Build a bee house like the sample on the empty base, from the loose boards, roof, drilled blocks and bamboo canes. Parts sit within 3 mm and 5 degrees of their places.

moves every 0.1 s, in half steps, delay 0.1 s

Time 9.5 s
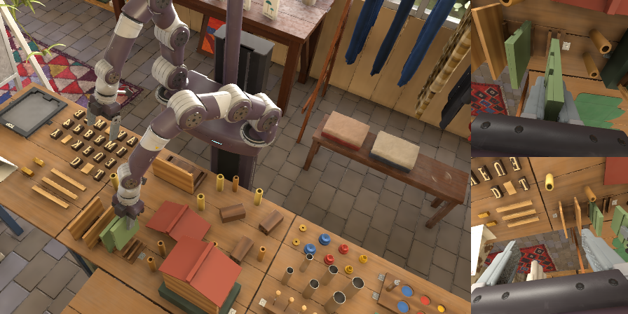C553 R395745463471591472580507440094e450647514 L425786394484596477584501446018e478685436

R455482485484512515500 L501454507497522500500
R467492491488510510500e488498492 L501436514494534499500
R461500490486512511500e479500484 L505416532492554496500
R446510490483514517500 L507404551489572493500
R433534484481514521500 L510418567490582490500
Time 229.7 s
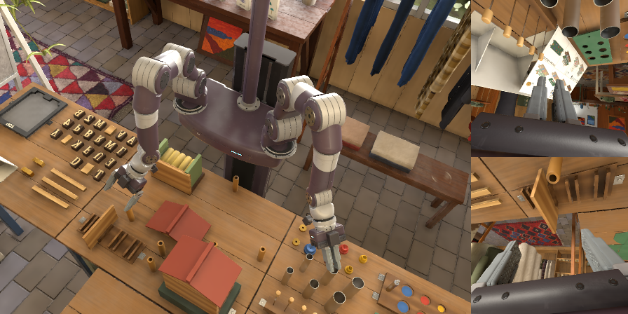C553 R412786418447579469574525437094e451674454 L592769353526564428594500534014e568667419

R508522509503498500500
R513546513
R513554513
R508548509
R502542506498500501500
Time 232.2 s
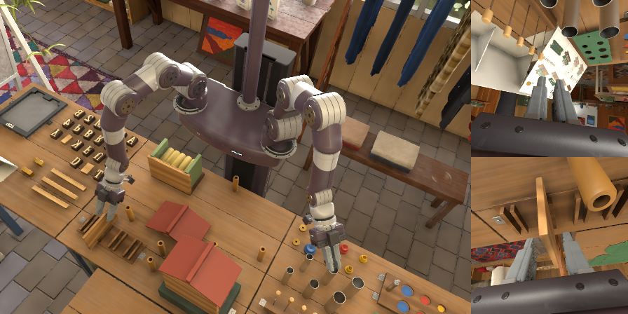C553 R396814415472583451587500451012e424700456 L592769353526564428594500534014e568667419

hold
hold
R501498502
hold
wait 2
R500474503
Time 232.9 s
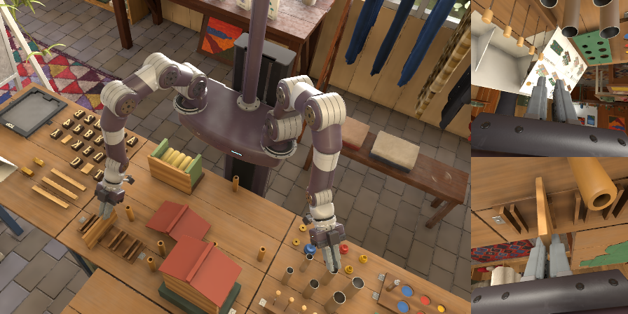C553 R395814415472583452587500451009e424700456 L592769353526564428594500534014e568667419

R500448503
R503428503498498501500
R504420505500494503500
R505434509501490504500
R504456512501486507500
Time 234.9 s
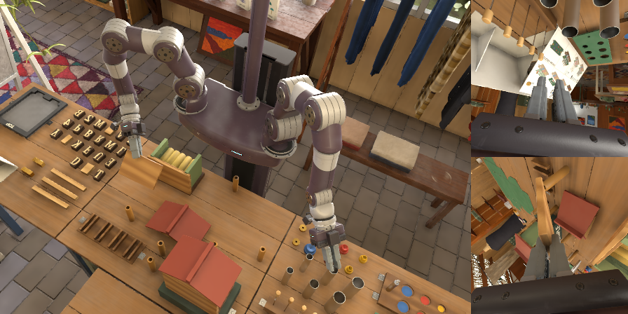C553 R427782466524547415520583552009e415686515 L592769353526564428594500534014e568667419

R534494555463484517500
R522496536473494511500
R515496524482502507500
R516496529481508505500
R519496539475516507500
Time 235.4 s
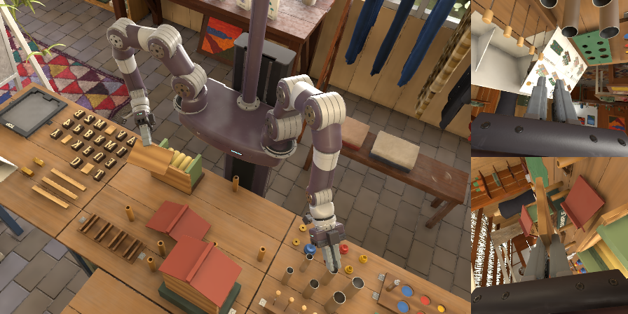C553 R433781476523528407508595530009e416696533 L592769353526564428594500534014e568667419

R519496539474520506500
R515496531480518504500
R508496516488510502500
hold
hold
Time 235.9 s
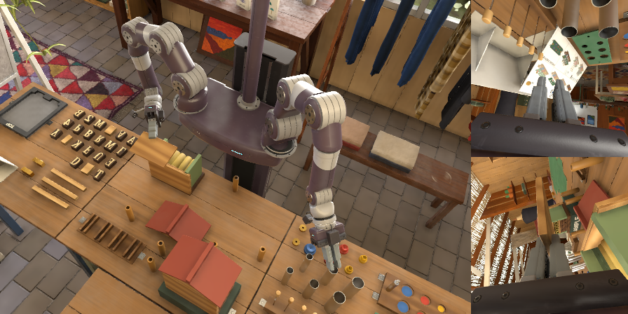C553 R436780483511514402508599515009e422704546 L592768354526564428594500534014e568667419

hold
hold
hold
B497501500
B487503500
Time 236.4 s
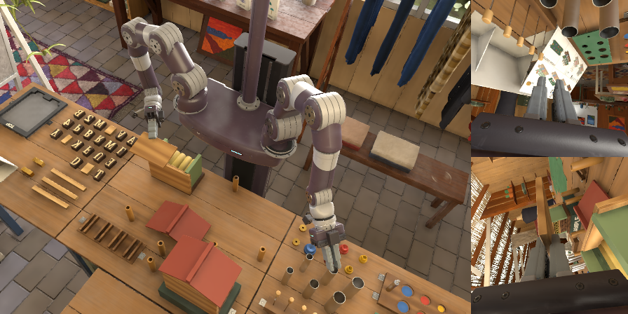C553 R436780482511514402508599515009e422704546 L592769354526564428594500534014e569667419

B473507500
B459510500
B449513500
B443515500
L502500499 B440516499
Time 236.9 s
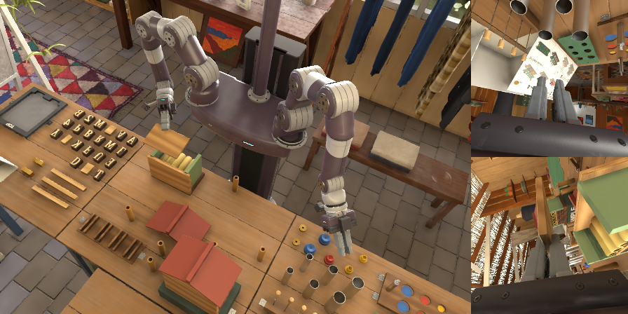C553 R452780499511514402508599515009e438704563 L608768370526564428594500534014e584667436

R499500496 B443514499
B450512500
B461510500
B472507500
B487503500
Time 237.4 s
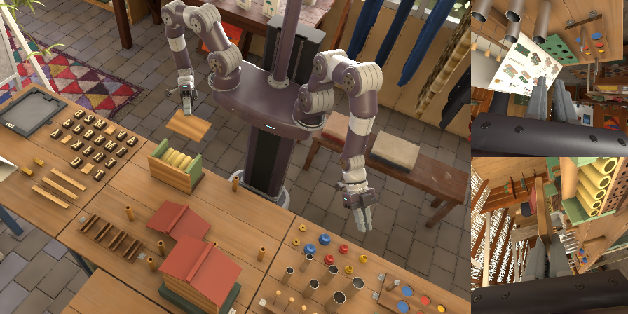C553 R469780517511514402508599515009e454704580 L625768388526564428594500534014e601667453

hold
hold
hold
hold
hold
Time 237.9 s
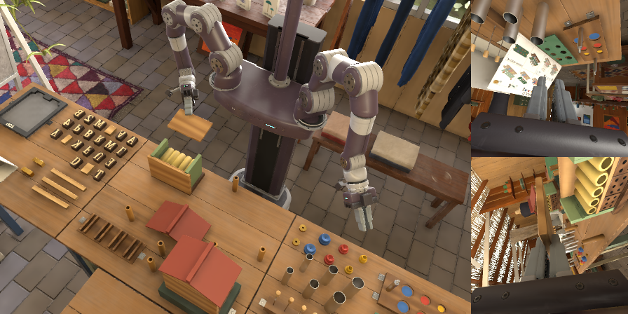C553 R469780517511514402508599515009e455704581 L625769387526564428594499534014e601667453

hold
hold
hold
hold
hold
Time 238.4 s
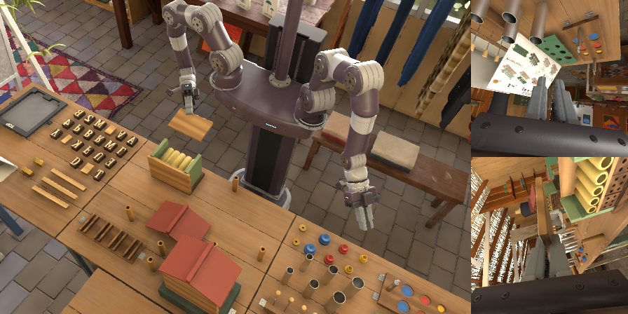C553 R469780517511514402508599515009e455704581 L625769388526564428594500534014e601667453

R502498506497506497500
R503502510496512495500
R503522510496510495500
R501546507
R500576500501496502500
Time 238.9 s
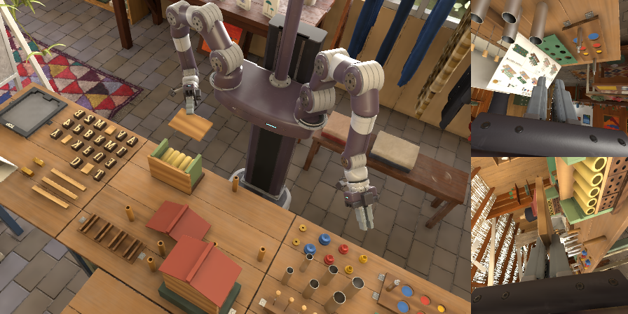C553 R470785519505511401511599512009e457711585 L625769388526564428594500534014e601667453

R499598496505490506500
R498594491507490505500
R497572490
R498540494
hold
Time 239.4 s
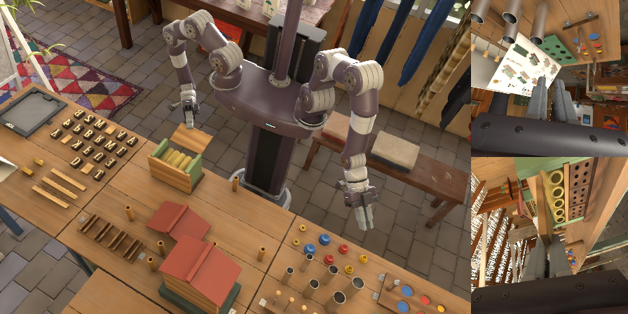C553 R469805517511514402508599515009e453730583 L625769388526564428594500534014e601667453

hold
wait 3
R502498499
hold
R502500499
hold
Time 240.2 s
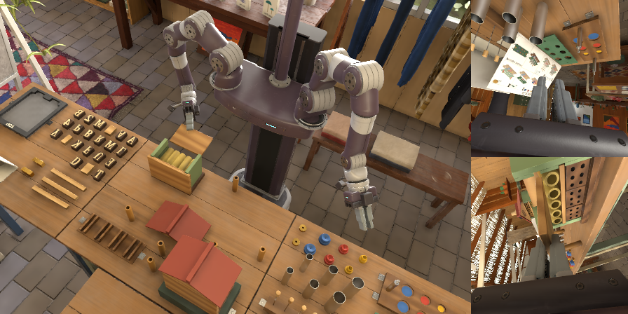C553 R469805517510515402508598516009e453730583 L625769388526564428594500534014e601667453

hold
hold
R497498497
R496500493500498500500
R497500490500496500500
R497500490497496500500
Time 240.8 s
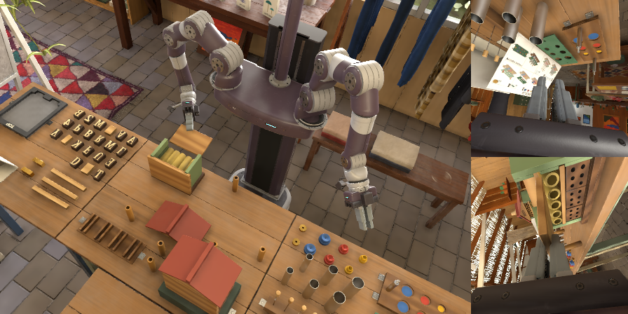C553 R469805516512515402508598516009e452730581 L625769388526564428594500534014e601667453

R497500490497496500500
R495500491500496500500
R495500491
R496500493
R499496496
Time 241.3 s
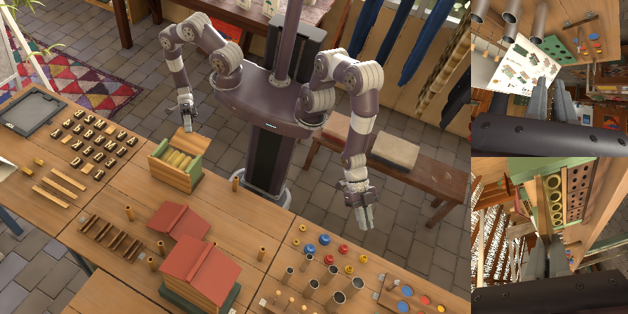C553 R467806514515515402507598516009e449730577 L625769388526564428594500534014e601667453

R499496498498502501500
R497500500497500503500
R496502498496500501500
R495502497496500501500
R497504497494502502500
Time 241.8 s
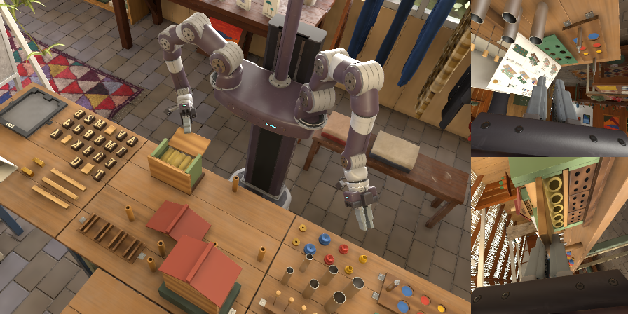C553 R467806513514513402507599514009e448732576 L625769388526564428594500534014e601667453

R499504496494502502500
R499504496493504501500
R499504496493502504500
R499506493493504504500
R498506491493504504500
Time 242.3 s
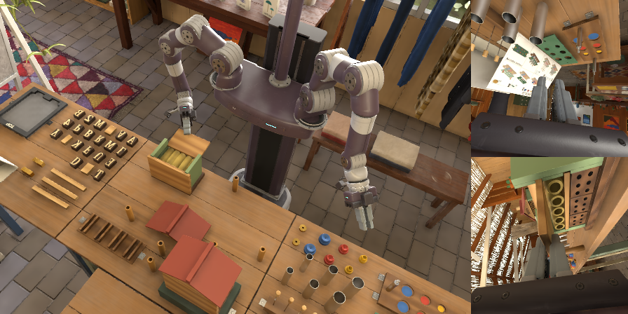C553 R466807512513507401504600507009e449737576 L625769388526564428594500534014e601667453

R500506490493504504500
R499504493
hold
R500500500500500500500
hold
hold
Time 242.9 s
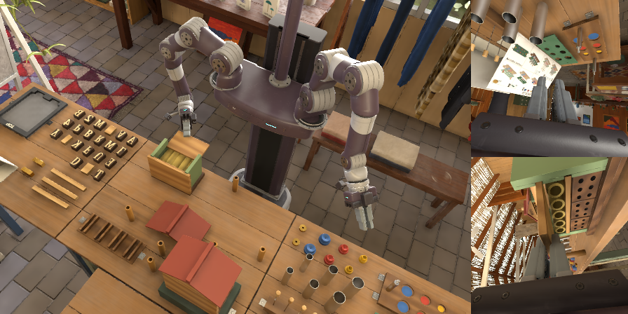C553 R466808510511503401502600503009e449740575 L625769388526564428594500534014e601667453

hold
R502498499
hold
hold
hold
hold
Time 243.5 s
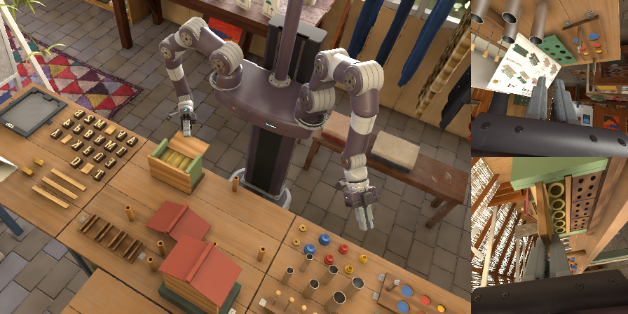C553 R466808510510503401502600503009e449740575 L625769388526564428594500534014e601667453

hold
R495502494496498501500
R491504486494498502500
R485502476
R482500466498500501500
R481500461
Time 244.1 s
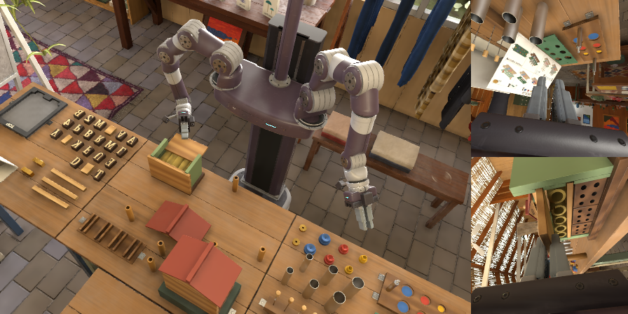C553 R463809505512500401500600500009e446742568 L625769388526564428594500534014e601667453

R481500461
R480500462
R483498467
R489498480
R496500493500502500510
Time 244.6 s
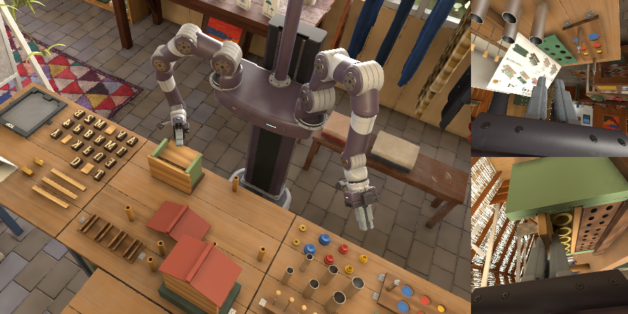C553 R459809496512500401500600500009e442742557 L625769388526564428594500534014e601667453

hold
hold
hold
R501498502
hold
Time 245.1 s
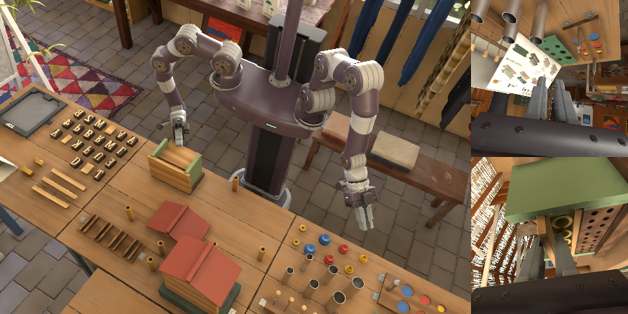C553 R459809497511500401500600500019e442742557 L625769388526564428594500534014e601667453

hold
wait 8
R509498514
R517498527
R522498534
R521500532
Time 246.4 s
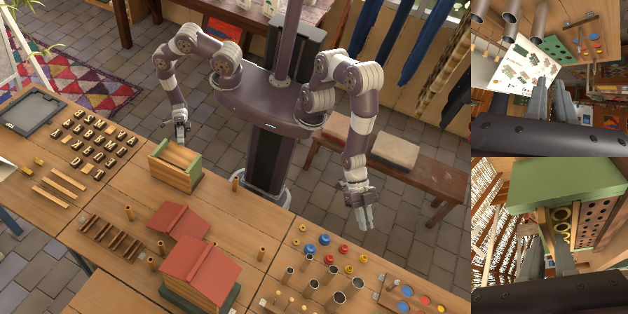C553 R461809501511500401500600500019e444742563 L625769388526564428594500534014e601667453

R514500520
hold
hold
R502498499500498500487
hold
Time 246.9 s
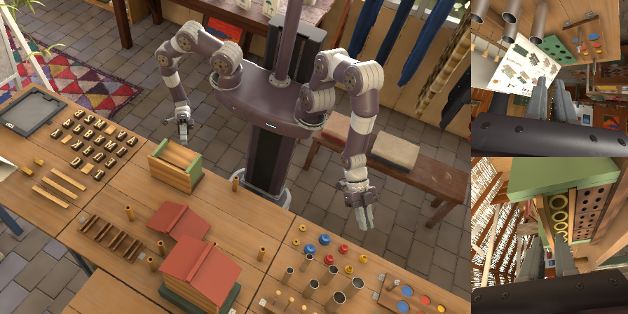C553 R463809503511500401500600500008e445742566 L625769388526564428594500534014e601667453

R501498502500500500500
hold
R499500498
R496500488
R489500478
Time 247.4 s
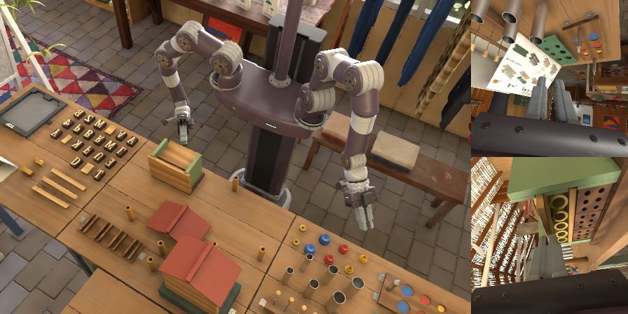C553 R463809503511500401500600500003e445742565 L625769388526564428594500534014e601667453

R487498472
R484498471
R488500476
R492500484
R495498491
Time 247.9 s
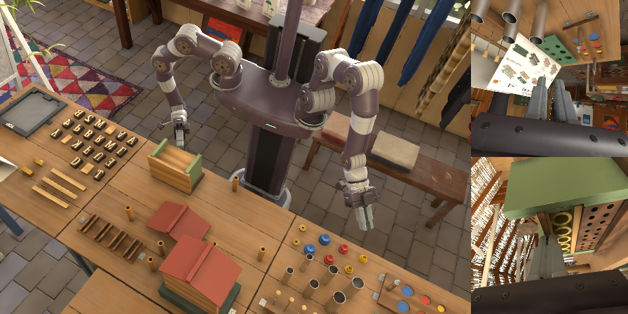C553 R459809496512500401500600500003e442742557 L625769388526564428594500534014e601667453

hold
hold
hold
hold
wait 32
R511488520
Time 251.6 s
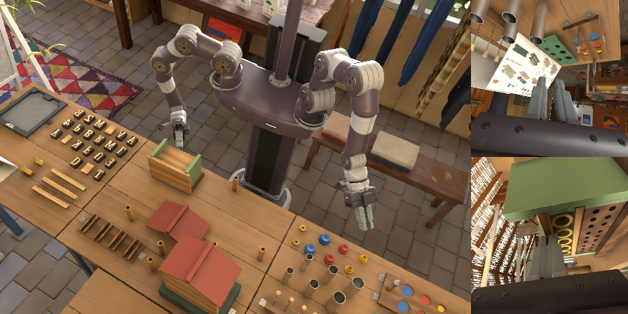C553 R459809496512500401500600500003e442742556 L625769388526564428594500534014e601667453

R520474538502502499540
R521442535502504496540
R515418519503504495527
R508428501504498499500
R504450489505492506500
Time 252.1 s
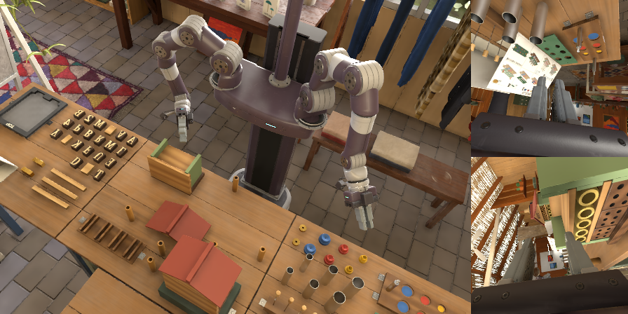C553 R463795502509503400502600503047e444727565 L625769388526564428594500534014e601667453

R502462480506486511500
R501464473509480514500
R499462457513470528500
R498460437515458544500
R494464414516450557500
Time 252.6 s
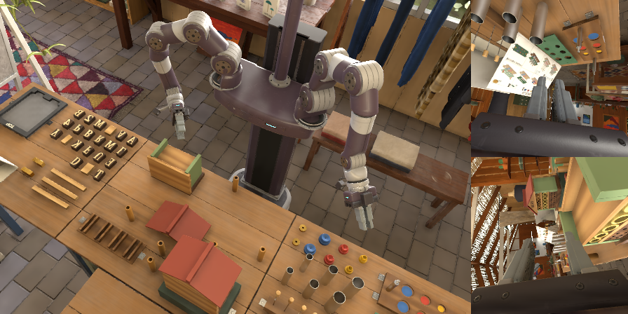C553 R462785492529518406479597512047e441707547 L625768388526564428594500534014e601667453

R487474399512448565500
R486484403508458561500
R485490419502470550500
R489494442499480534500
R491498461498488523500
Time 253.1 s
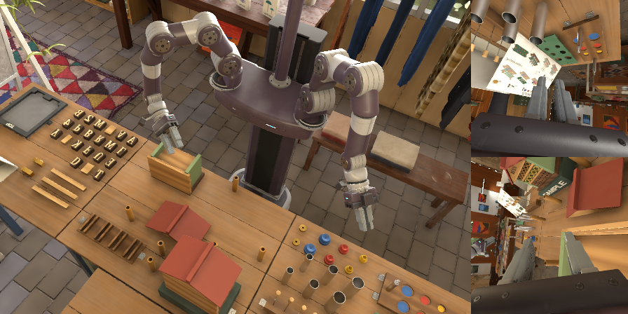C553 R459782469545543422434575503047e449691521 L625769387526564428594500534014e601667453

R489502465498490520500
R489504455499490524500
R485508427498486535500
R483514400495482545500
R479520383495482548500
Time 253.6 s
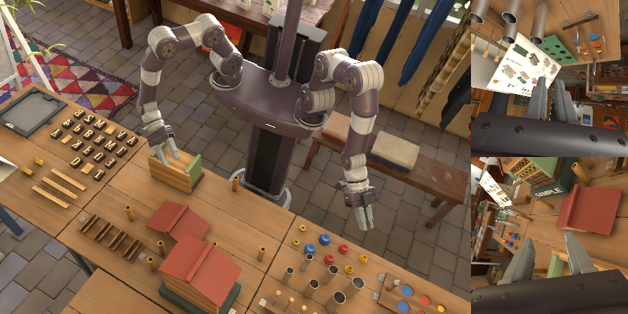C553 R455784452542553426417554492047e454690509 L625769388526564428594500534014e601667453

R477526377494484546500
R478534376493488545500
R481540379490490542500
R488542394491492536500
R492542408491494530500
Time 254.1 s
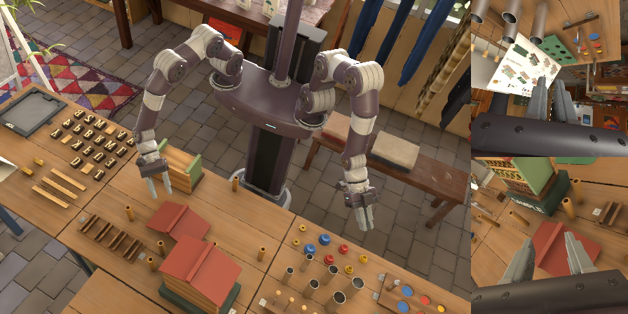C553 R450794420529562428404520478047e460701491 L625769387526564428594500534014e601667453

R495532434494498521500
R497524456495500512500
R498528460493500511500
R500536453493498514500
R504540451494496512500
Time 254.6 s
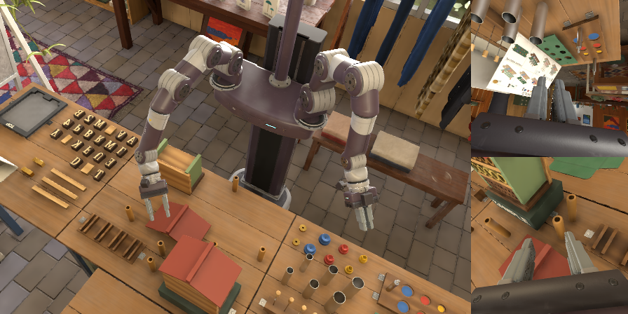C553 R450802405523562425403505474047e463713484 L625769388526564428594500534014e601667454

R504538458495498509500
R502524477495500507500
hold
hold
hold
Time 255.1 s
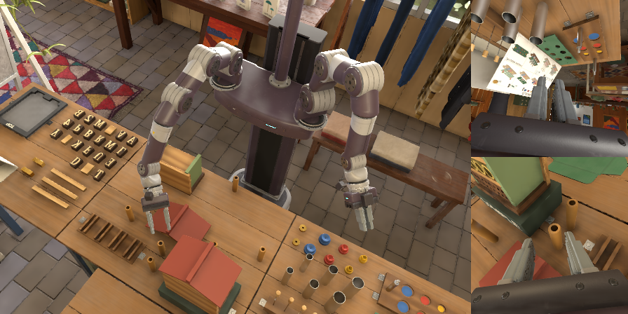C553 R451808399521561424404500473047e464720481 L625769387526564428594500534014e601667454

hold
hold
hold
R498498504
hold
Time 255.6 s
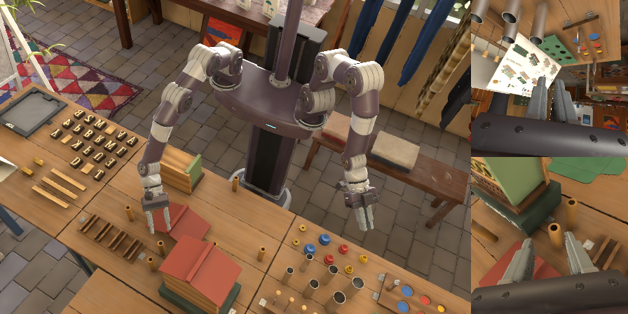C553 R450808399521561424404500473047e464720481 L625769387526564428594500534014e601667453

R500498503
hold
hold
R498508481
R496520460
R502532452503500500500
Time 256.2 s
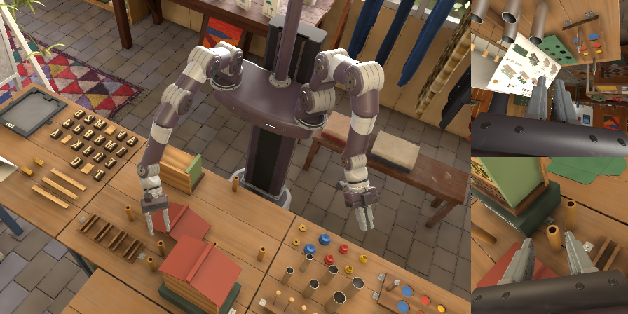C553 R450810395521561424404500473047e464725479 L625769387526564428594500534014e601667454

R509532457
R507520474
R504506492
hold
R501498502
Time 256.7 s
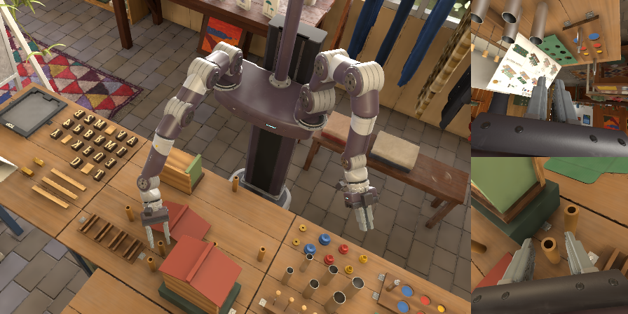C553 R451815389521562425404500473047e466732476 L625769387526564428594500534014e601667454

hold
R501500502499500498467
hold
hold
hold
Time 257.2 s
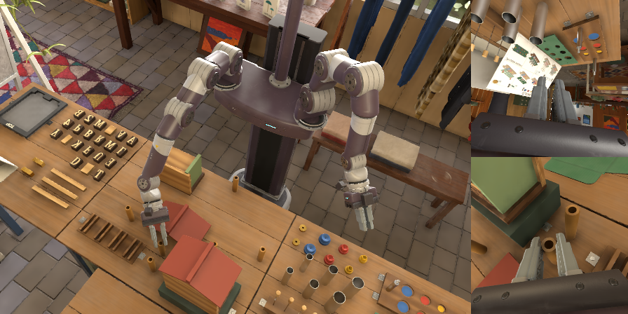C553 R451815388521562424404500473023e466733476 L625769387526564428594500534014e601667454

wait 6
R501474504500502500500
R501452504500504497500
R503448503501506492500
R504458505503508487500
R502460506502512483500
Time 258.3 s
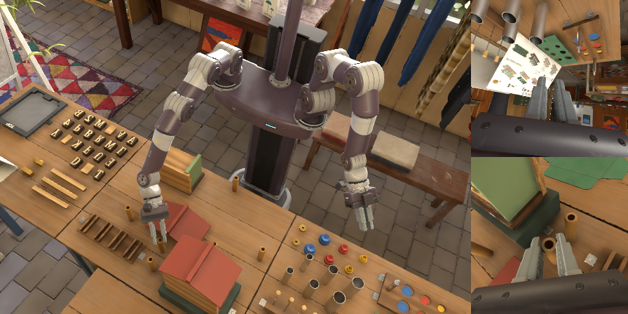C553 R451807389521561424403504477023e466724476 L625769387526564428594500534014e601667454

R503460510502518477500
R508452516507528464500
R514440527509540448500
R520438538513550437500
R524444545514556432500
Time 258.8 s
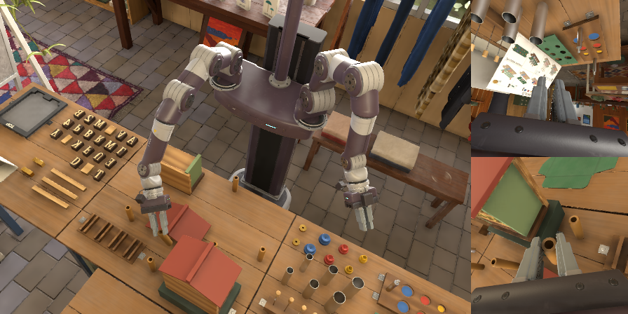C553 R453795393520559421407536504023e467708479 L625769387526564428594500534014e601667454

R526452548515560426500
R526460551515560426500
R526468551514560429500
R526474554514562429500
R527478555511564429500
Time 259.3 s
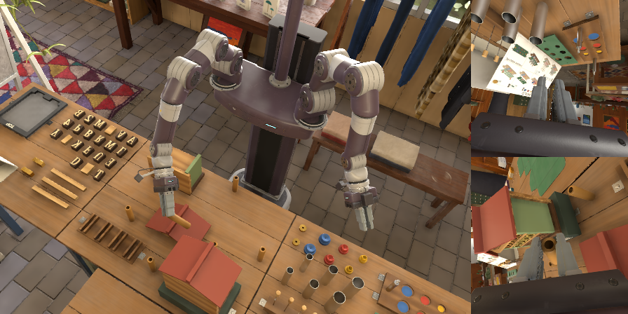C553 R460784406513557419462578549023e473691485 L625769387526564428594500534014e601667453

R527480555511566429500
R527484558511568431500
R527486558510568433500
R528488560508570434500
R529490564507572435500
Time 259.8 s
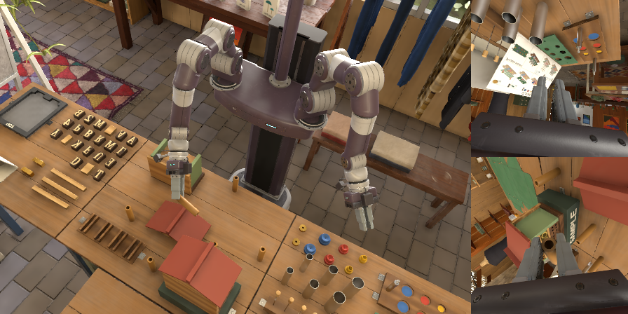C553 R467780420499560420546571553023e481680491 L625769387526564428594500534014e601667453

R530494568506572438500
R533496572505574439500
R535500577503576443500e546470512 Le498500501
R537502583503576446500
R538506585502570452500
